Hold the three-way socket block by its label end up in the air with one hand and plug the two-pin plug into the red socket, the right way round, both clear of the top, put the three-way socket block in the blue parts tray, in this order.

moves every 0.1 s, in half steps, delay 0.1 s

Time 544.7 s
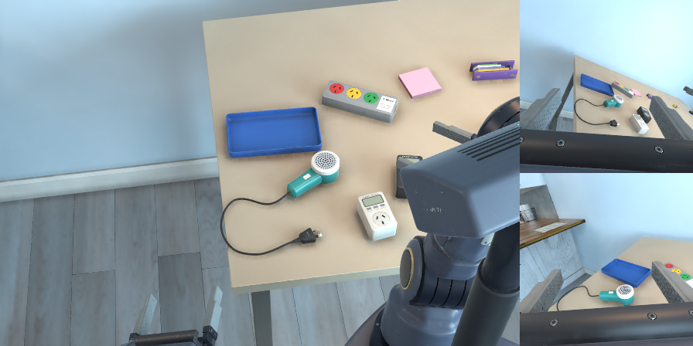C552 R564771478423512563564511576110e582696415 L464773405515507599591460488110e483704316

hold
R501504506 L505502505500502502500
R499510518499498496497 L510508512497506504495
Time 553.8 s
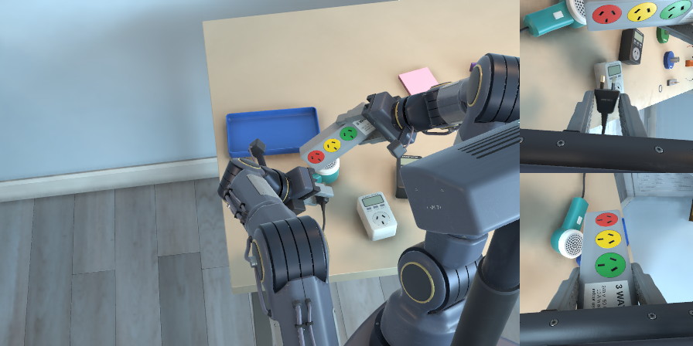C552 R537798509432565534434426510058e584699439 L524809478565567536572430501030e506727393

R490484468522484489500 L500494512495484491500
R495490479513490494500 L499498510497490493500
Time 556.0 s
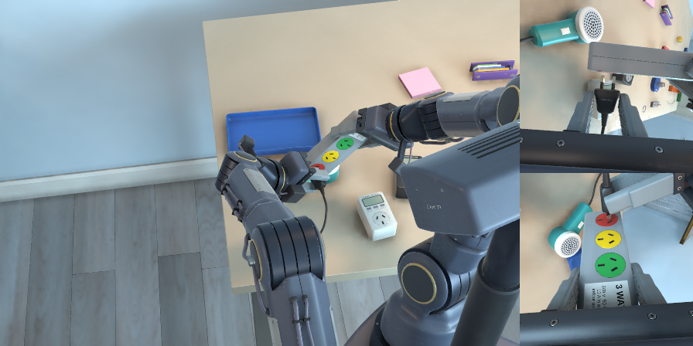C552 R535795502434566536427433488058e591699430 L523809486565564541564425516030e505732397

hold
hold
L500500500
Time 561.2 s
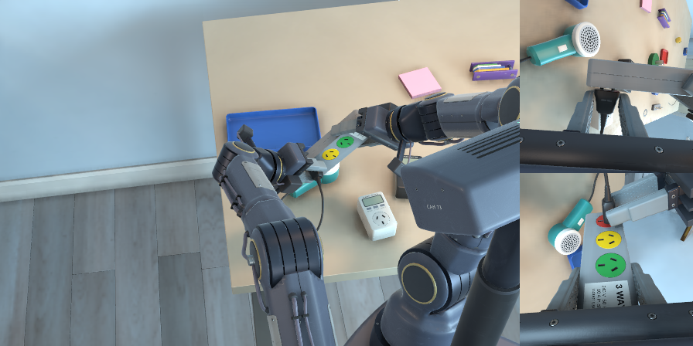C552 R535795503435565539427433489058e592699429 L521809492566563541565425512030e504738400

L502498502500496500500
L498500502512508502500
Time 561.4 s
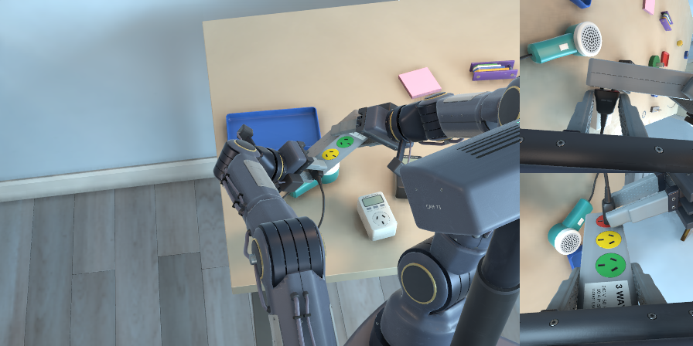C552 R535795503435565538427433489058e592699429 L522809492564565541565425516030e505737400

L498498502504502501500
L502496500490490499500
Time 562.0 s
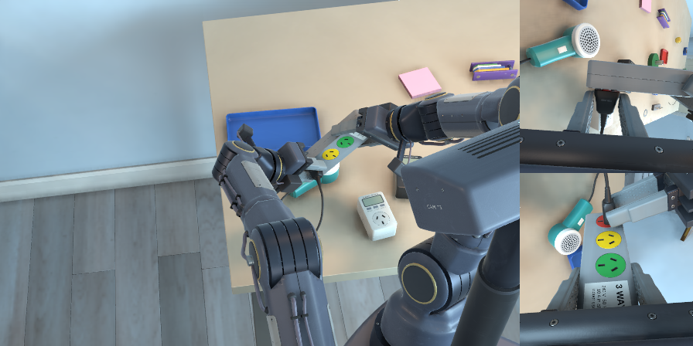C552 R535795503435565539426433489058e592699429 L521809493566563541565425513030e504738400

L502498500498496500500
L500500500512506502500
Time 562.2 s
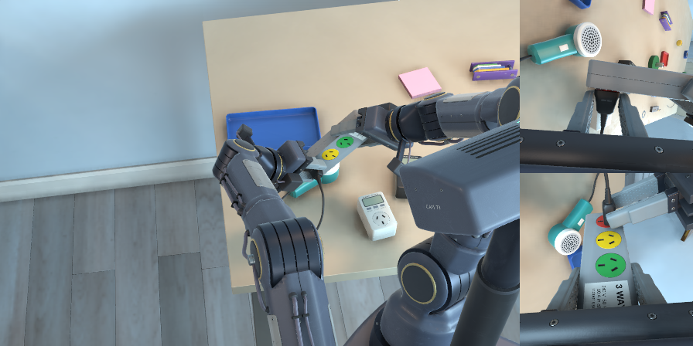C552 R535795503435565538426433489058e592699429 L522809493564565541564425517030e505738400

L498498502504500501500
L500496502492490499500
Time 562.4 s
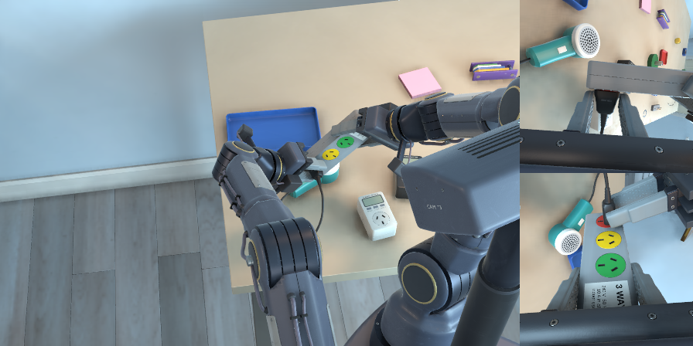C552 R535795503435565538426433489058e592699429 L521809493565563541565425513030e504738400

L502498500498498500500
L500500500510508501500
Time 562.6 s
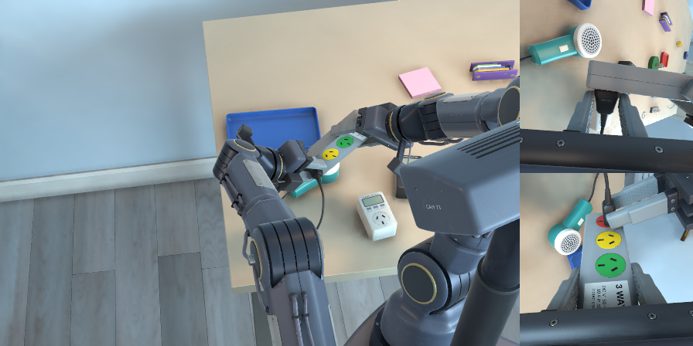C552 R535795503435565538427433489058e591699429 L522809493565564541564425516030e505738400

L500498502504500501500
L502496502492490499500
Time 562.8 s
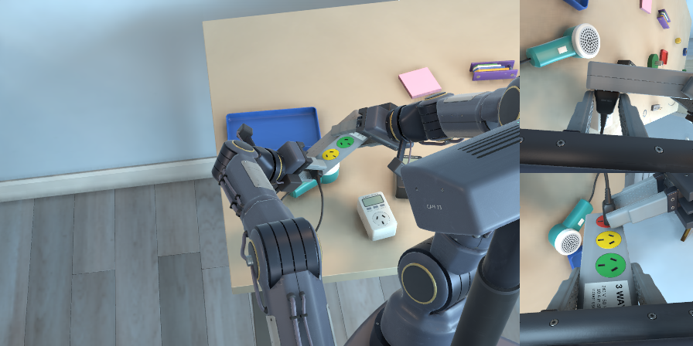C552 R535795503435565538427433489058e592699429 L521809493566563541565425512030e504738400

L502496500500498500500
L498500500512508502500
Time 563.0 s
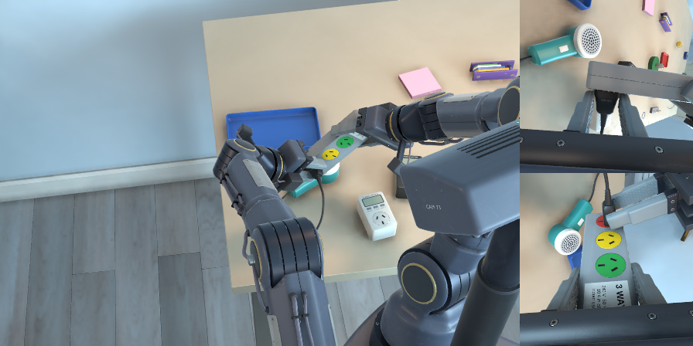C552 R535795503435565538427433489058e592699429 L522809493564565541564425517030e505738400

L498500502504502501500
L502496502490490499500
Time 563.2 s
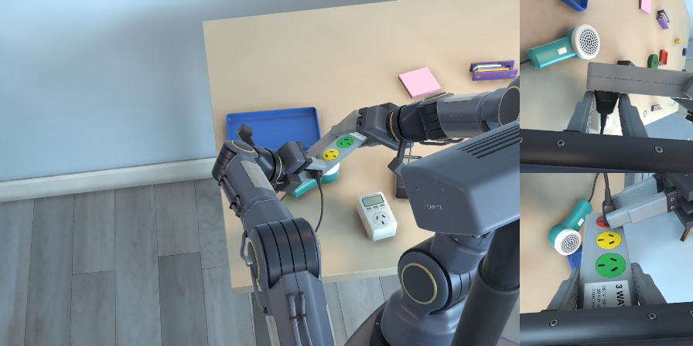C552 R535795503435565538427433489058e592699429 L521809493566563542565425512030e504738400

L502496502498496500500
L500500500512508502500
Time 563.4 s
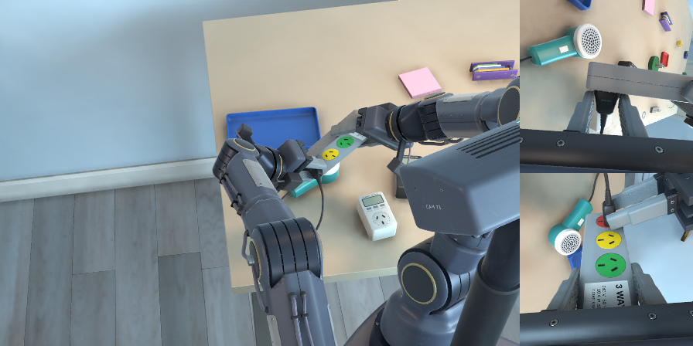C552 R535795503435565538427433489058e591699429 L522809493565564541564425516030e504738400

L498500500508506501500
L500498500498498500500
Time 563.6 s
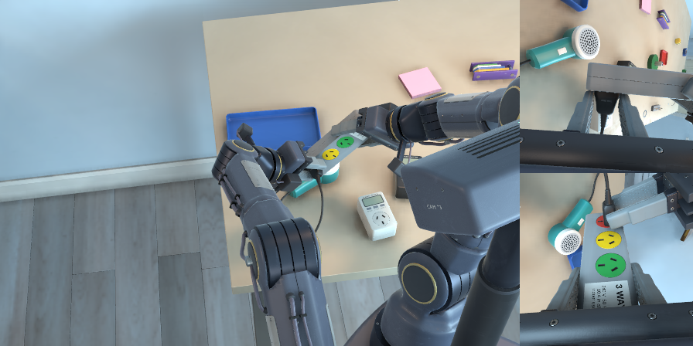C552 R535795503435565539426433489058e592699429 L521809493566563541565425511030e504739400

L502496500496494499500
hold
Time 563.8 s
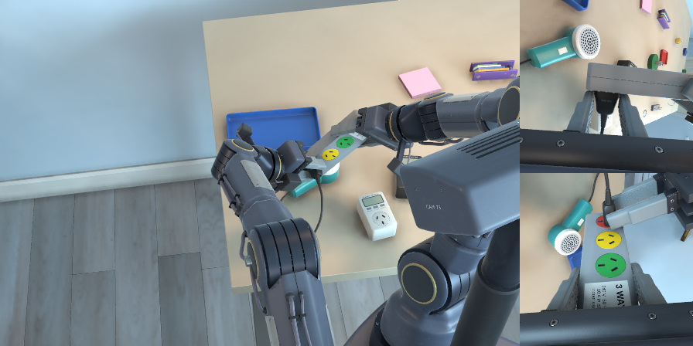C552 R535795503435565538427433489058e592699429 L521809493565564541565425514030e504739401

hold
hold
L500498502496494499500
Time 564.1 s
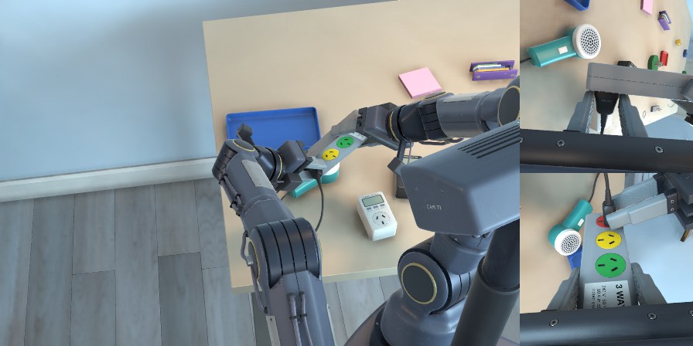C552 R535795503435565538427433489058e591699429 L521809493565564541565425514030e504738400

L502496502494492499500
L500498502504500501500
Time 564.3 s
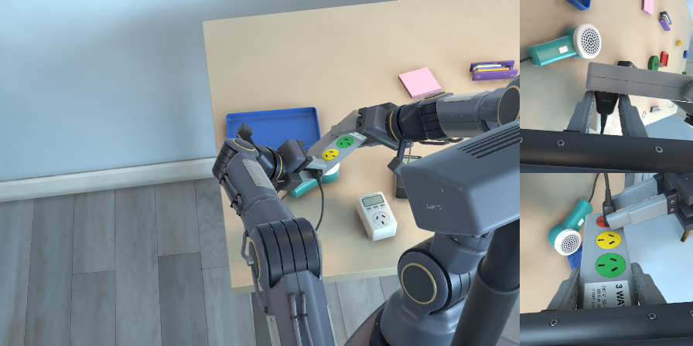C552 R535795503435565538427433489058e591699429 L521809493564565541564425517030e504738401

L498500500512508502500
L499500496506504501500
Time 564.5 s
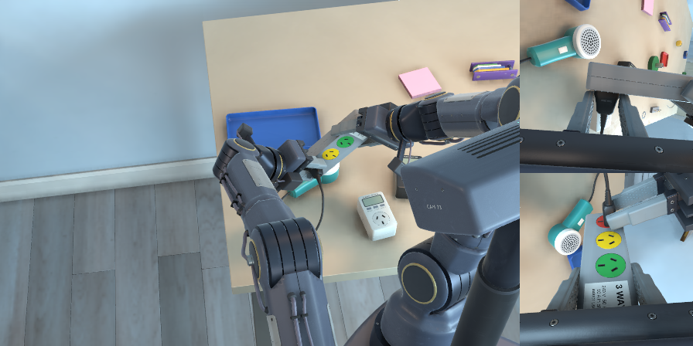C552 R535795503435565538427433489058e592699429 L521809493565563541565425512030e503739400

L501498490496496499500e512492498
L504498488494492499500
